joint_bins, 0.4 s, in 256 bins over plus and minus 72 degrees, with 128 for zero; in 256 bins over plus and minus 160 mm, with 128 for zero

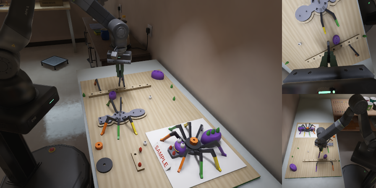R joints -38 39 94 3 47 -62, 462 238 942, -2 3 -100, -99 -14 1, 7. Torso joints 503. Base. Camera 708 -548 1399, -14 81 -57, 98 19 2

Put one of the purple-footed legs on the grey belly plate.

144 130 126 126 129 144 1 128 128 128 128
